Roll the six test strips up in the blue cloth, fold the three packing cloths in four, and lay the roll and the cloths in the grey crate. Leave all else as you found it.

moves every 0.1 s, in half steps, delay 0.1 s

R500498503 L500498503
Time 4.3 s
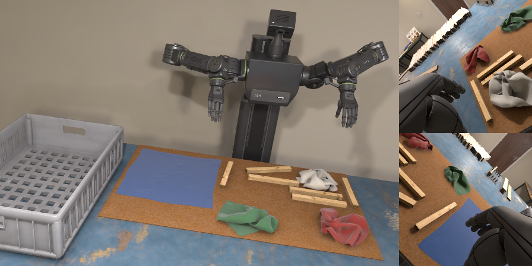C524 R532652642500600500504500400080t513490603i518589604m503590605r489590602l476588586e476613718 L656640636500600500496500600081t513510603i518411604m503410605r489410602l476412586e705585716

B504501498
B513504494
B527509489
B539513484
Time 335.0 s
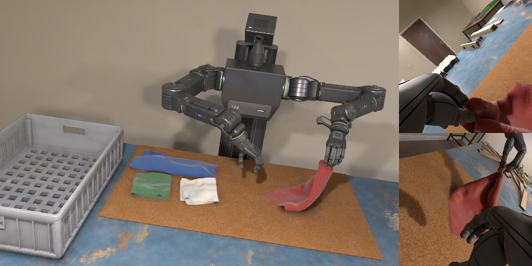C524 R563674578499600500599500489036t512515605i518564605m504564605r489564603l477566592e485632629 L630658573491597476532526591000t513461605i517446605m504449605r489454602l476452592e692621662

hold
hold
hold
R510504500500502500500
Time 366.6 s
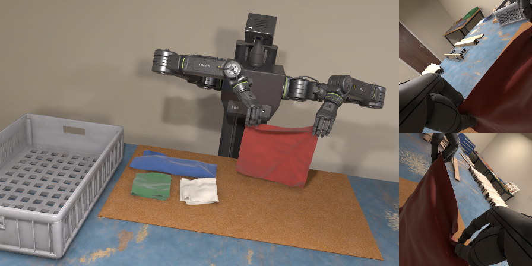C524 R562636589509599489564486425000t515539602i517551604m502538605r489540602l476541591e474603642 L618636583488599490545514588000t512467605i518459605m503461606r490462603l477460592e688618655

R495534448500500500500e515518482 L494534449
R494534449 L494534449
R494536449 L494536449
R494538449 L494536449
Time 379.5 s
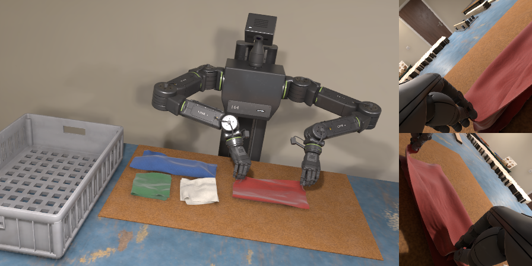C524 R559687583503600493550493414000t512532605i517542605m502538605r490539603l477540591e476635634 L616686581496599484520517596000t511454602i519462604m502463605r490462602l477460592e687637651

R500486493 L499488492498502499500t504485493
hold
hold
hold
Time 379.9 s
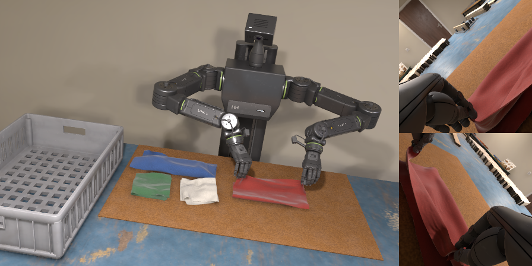C524 R559685581504600492550491414000t512532605i517542605m502538605r490539603l477540591e476634634 L616684579496598483521517596000t511454602i519461604m502462605r490462602l477460592e687636651

R499494494 L499494494
R498490486 L498488486
R497482476 L497482476
R498478469 L498478469
R498476464 L497476463
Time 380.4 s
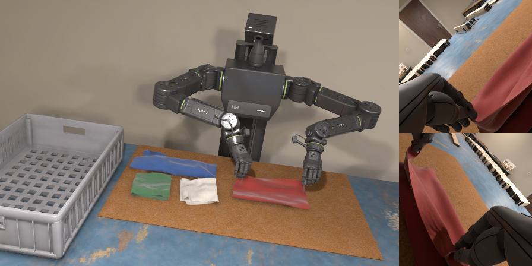C524 R559683578504600492551491414000t512532605i517542605m502538605r490539603l477540591e477633634 L616682576496599483521517596000t511454602i519461604m502462605r490462602l477460592e686636649

R498478462 L498474462
R497480459 L497478459
R497482459 L497480459e485490477
R497484459e520488489 L497484456499502502500e481490475
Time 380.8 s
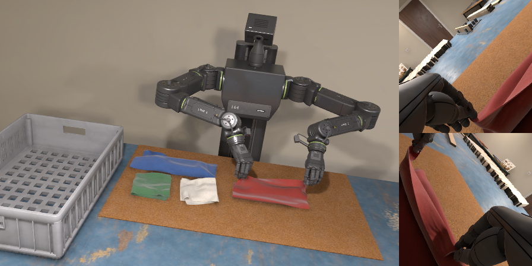C524 R559680571504600493550492414000t512532605i517542605m502538605r490539603l477540591e479631632 L616679569496599483521517596000t511454602i519461604m502462605r490462602l477460592e683635646

R496488460 L497486456
R496490460 L497490456500504500500
R498494462 L496492458
R495494465 L496494460498504499500
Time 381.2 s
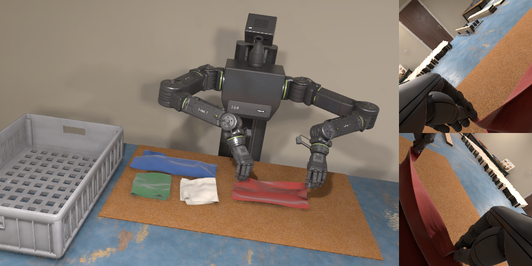C524 R559678564504600493551491414000t512532605i517542605m502538605r490539603l477540591e482630631 L616677561496599484523517596000t511454602i519461604m502462605r490462602l477460592e680634642

R496496470 L497494466
R497496476 L498494474
R499496484 L498494482
R499498492
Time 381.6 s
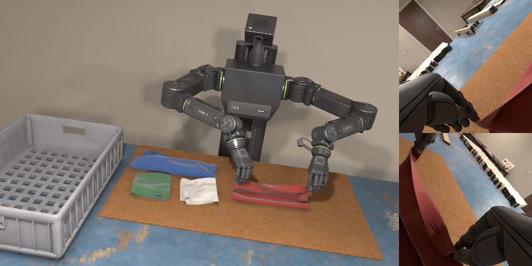C524 R558677558504600493550491414000t512532605i517542605m502538605r490539603l477540591e485630629 L615676555496598483524517595000t511453602i519461604m502462605r490462602l477460592e677634638

hold
hold
hold
R499494494 L499494494
R498490486 L498486486
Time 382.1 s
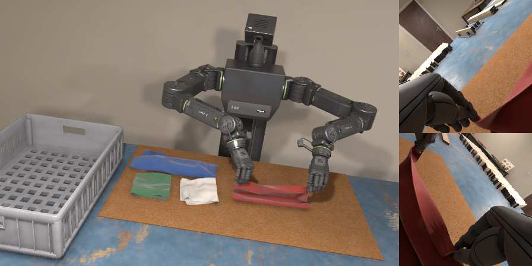C524 R558677557504600492550491414000t512532605i517542605m502538605r490539603l477540591e486630629 L615676554496598483524518595000t511453602i519461604m502462605r490462602l477460592e677634638

R498484474 L497476473
R498482469 L497470466
R498482462 L496470460
R496488460 L497476459
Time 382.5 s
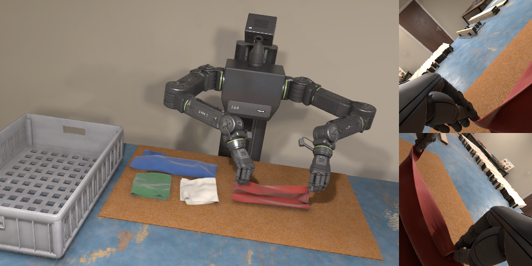C524 R558675554504600493551491414000t512532605i517542605m502538605r490539603l477540591e489630628 L615673550496598483524517595000t511453602i519461604m502462605r490462602l477460592e674633635

R496500460 L496492460
R495512462 L496508460
R496524468 L495524465e472504478
R497530473e529516494 L495534472
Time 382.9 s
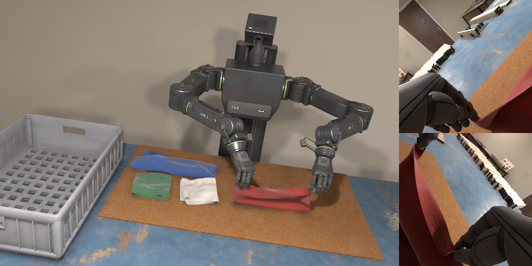C524 R558675546504600493551492414000t512532605i517542605m502538605r490539603l477540591e494631626 L614671543496598483524517595000t511453602i519461604m502462605r490462602l477460592e670632632

R498534486 L498540486
R498534499 L498542499
R498532516 L500540517
R500528527 L501534530
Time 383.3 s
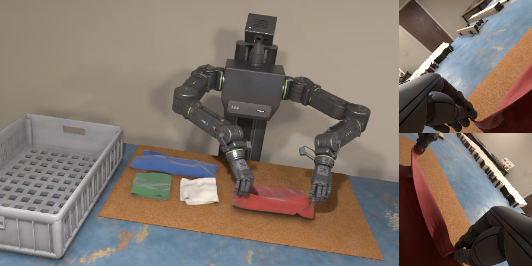C524 R557681543504600493551491414000t512532605i517542605m502538605r490539603l477540591e497633625 L614678539496598483524517595000t511453602i519461604m502462605r490462602l477460592e667634629

R499524536 L501530540
R501520540 L503528544
R500518542 L504524547
R502514543 L503520548
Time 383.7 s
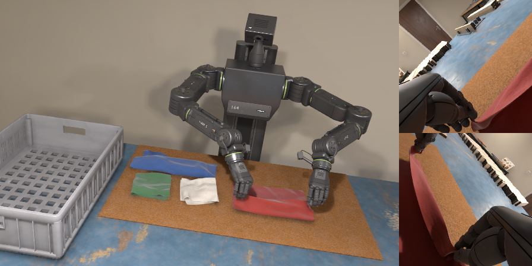C524 R557685547504600492550491414000t512532605i517542605m502538605r490539603l477540591e493635626 L614683545496598483524518595000t511453602i519461604m502462605r490462602l477460592e671636632

R500512544 L501516550
R500508544 L501512550502498501500
R501508547e476498510 L502510553
R501506547e481494506 L503506551500496500500
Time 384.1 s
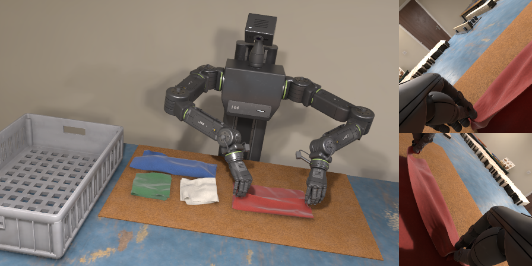C524 R558688555504600492550491414000t512532605i517542605m502538605r490539603l477540591e488636628 L615687553496598483524518595000t511453602i519461604m502462605r490462602l477460592e675638637

R501506547e480494508 L503506551
R502504546e483500507 L502508553500498500500
R502506546 L502506553
R502506546 L502506553502498501500
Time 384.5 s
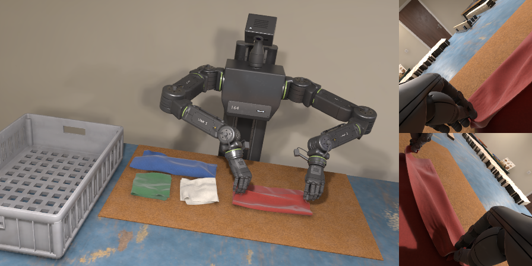C524 R558689562504600492550491414000t512532605i517542605m502538605r490539603l477540591e484635630 L616688561496598482522518596000t511453602i519461604m502462605r490462602l477460592e679639641

R501506547 L500506552
R500504544 L501506550
R501504540 L501504547
R500504534 L503504541
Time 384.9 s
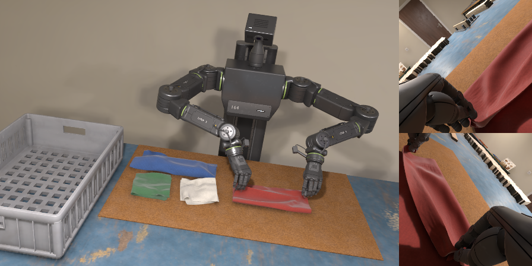C524 R559690570504600492550491414000t512532605i517542605m502538605r490539603l477540591e481636632 L616690570495598483521518596000t511453602i519461604m502462605r490462602l477460592e683639646

R499502529 L500504534
R499502522 L500502524
L498500516
R500500507
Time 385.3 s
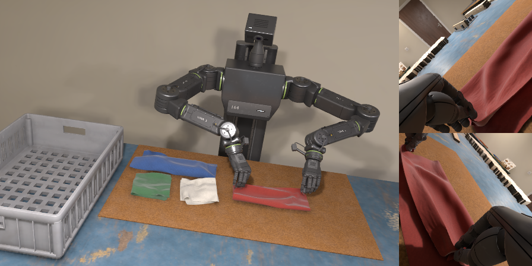C524 R559691575504600492550491414000t512532605i517542605m502538605r490539603l477540591e479637633 L617690576495598483521518596000t511453602i519461604m502462605r490462602l477460592e685640649

hold
hold
R500502507502500501500 L500500507
R498506513503500502500 L500504514500498500500
R499510519 L501506520500496500500
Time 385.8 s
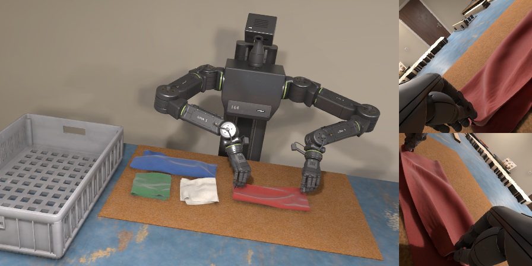C524 R559691575504600492550491414000t512532605i517542605m502538605r490539603l477540591e479637633 L617691577495598483521517596000t511453602i519461604m502462605r490462602l477460592e686640650

R498510520503500502500 L499508522500494500500
R499508519503500502500 L501506520
R498506513 L498506516
R499504509 L500502510
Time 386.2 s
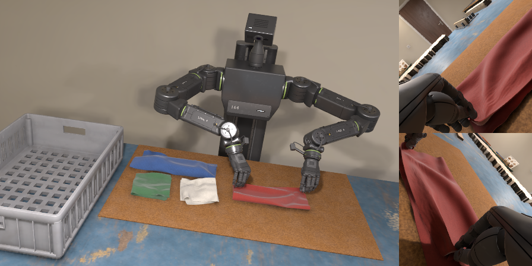C524 R559693579503600495551494414000t512532605i517542605m502538605r490539603l477540591e478637633 L617692580496598483518517597000t511453602i519461604m502462605r490462602l477460592e686640651

hold
hold
hold
R498498503t503523490m502495497l500501500 L498498503501498498500r500499500l499500500
R498498503502500501500t502513495i500495498m501502500r499507501l498507502 L499498504t503497498i499502499m501498499r499492501l497493502
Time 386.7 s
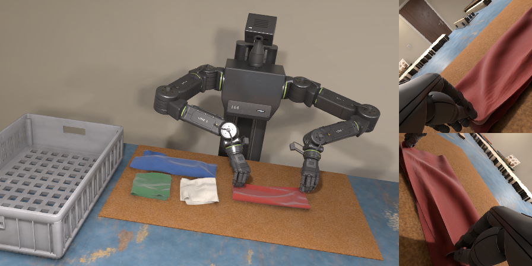C524 R559693579502600495551495414000t512532605i517542605m502538605r490539603l477540591e478638633 L617693581496598483518517597000t511453602i519461604m502462605r490462602l477460592e687640652

R497498505t501495499i501511501m500516501r499517501l497517502 L500498507t502519503i501486502m499483502r498483502l497480502
R495498507t500481499i500522500m500525500r499526500l500525500 L500498507501500498500t502534503i501472502m500473501r499474501l500474501
R496498509t500477500i499521500r500519500l501519499 L500496510503500500500t502536503i499471501r500476500l502477498
R496498509502500501500t500483500i499517498m501515499r501509499 L500496510t502538502i498476499m501485500r501486498
